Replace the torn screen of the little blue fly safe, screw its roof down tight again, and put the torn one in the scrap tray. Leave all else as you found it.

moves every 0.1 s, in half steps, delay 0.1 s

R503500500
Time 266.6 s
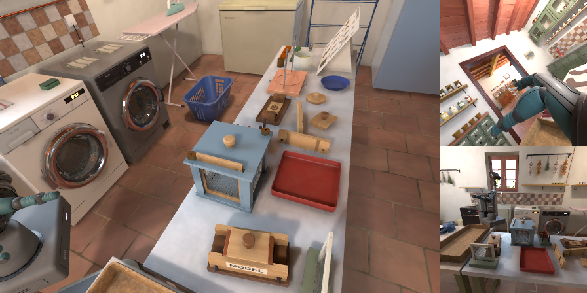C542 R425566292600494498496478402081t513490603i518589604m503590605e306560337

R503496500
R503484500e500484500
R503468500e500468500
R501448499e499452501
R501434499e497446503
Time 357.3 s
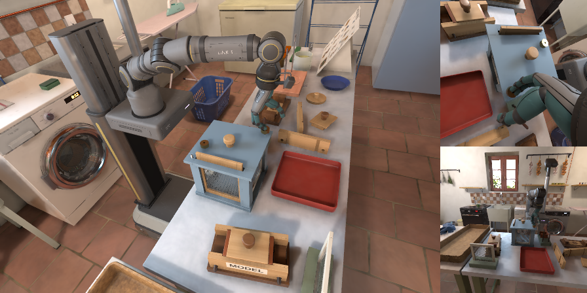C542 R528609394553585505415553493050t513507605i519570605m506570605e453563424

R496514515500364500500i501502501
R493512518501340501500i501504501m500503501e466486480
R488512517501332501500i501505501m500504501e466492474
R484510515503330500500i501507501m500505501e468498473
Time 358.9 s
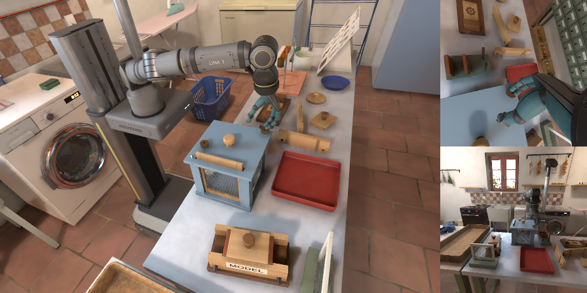C542 R518608392450586487583552522051t513508605i519570605m505571606e448567416

R496488499499518504500e504498501
R494490508499586504500m501500500e485488493
R497494517500634503500i501503499m500497500e475480488
R500498520500656500500i501495500m500496500e469474488
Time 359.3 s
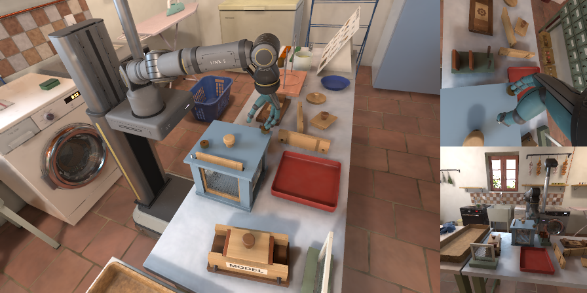C542 R517607392448585490583553516056t513508605i520577605m506574606e449568417

R505500520500664500500i500494500e472472494
R510500519500666500500i500494500e477472500
R512500516500666500500e486474505
R517500512499666499500e494476511
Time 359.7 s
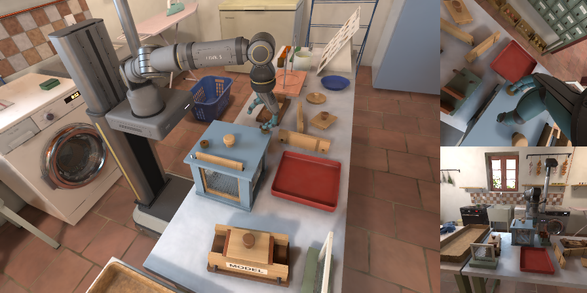C542 R518607396458584533566554447051t513507605i520572605m506571606e445564416

R518500507499668499500e503480514
R521498505499668499500e511484517
R521498499500666500500e519492520
R521500493500666500500e525500520
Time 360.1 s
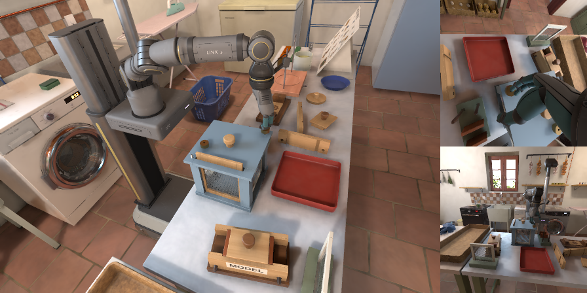C542 R523607399500585553500553415051t513507605i520571605m506571606e445560418

R520500489500666500500
R517500486500666500500
R512500483499666501500
R507500482499658501500
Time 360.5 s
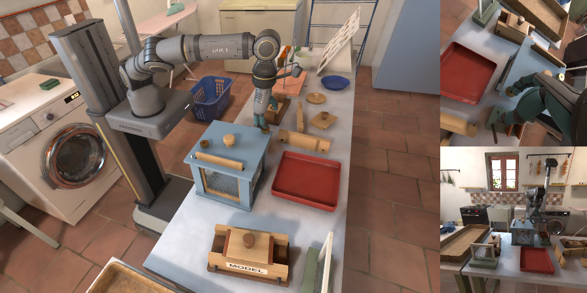C542 R527607396541585534434553447051t513507605i520571605m506571606e449561421

R504500485499618501500
hold
hold
hold
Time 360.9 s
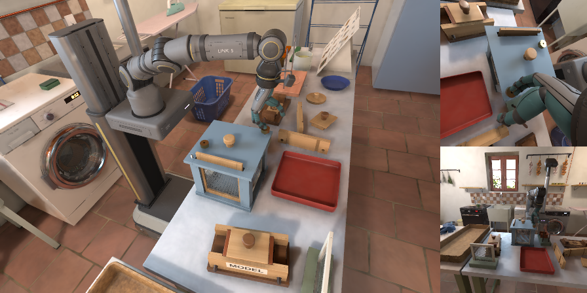C542 R528607393552585504415553494051t513507605i520571605m506571606e454563424

R500498500500502500500
hold
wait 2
R499514499
R497524500500492500500
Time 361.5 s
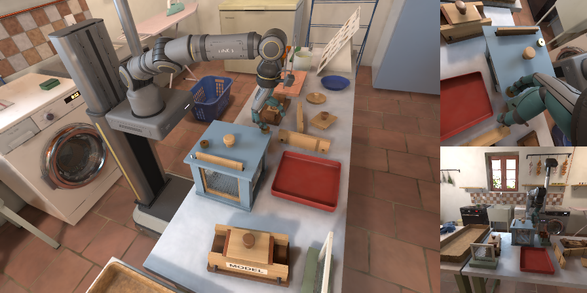C542 R528607393552585503415552496051t513507605i520571605m506571606e454563425

R497526506500456500500e481498480
R496516510500412500500
R497514514501376499500
R496512515501358499500i500505501m500504500
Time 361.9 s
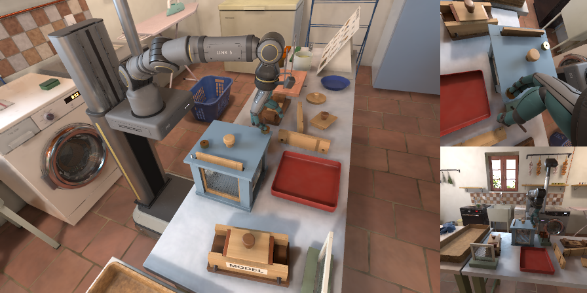C542 R527609394551585511417552482047t513507605i520567605m506567605e452562423

R493510515503352500500i500506501m500506500
R490510515503350500500i500507501e472498477
R487510513503350500500i500508501m500507501e472504474
R484512510503350500500i500508501e474508473
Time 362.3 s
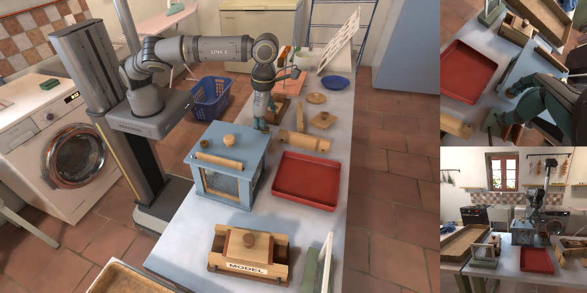C542 R525609397529585543452552430048t513508605i520567605m505568604e448560420

R483512505503350500500i500509501m500506501e479510476
R482514501503350500500e485514479
R483514497503350503500i501509500e489522483
R483512494503358503500i501509500m500505501
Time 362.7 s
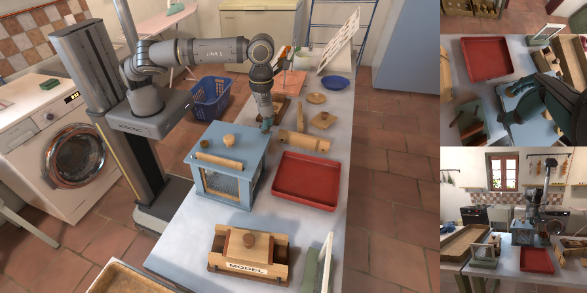C542 R521608398490585551516552416049t513508605i520568606m505571605e444561417

R487500496503394503500i501509500
R492488497503436503500i501509500
R496488499497472497500
R501494496490490487500i501507499m500502500
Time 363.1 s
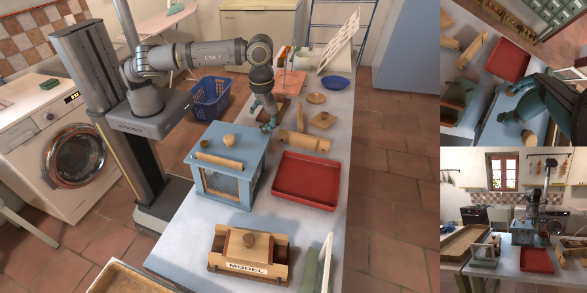C542 R519608397462585535562552442052t513508605i520572606m505573606e444563415

R507504493476498473500i500503499m500497500
R510514490465500458500i500495500e418456482
R511522489456500448500i499493500m500496499e407448487
R511528489454500444500e411448497
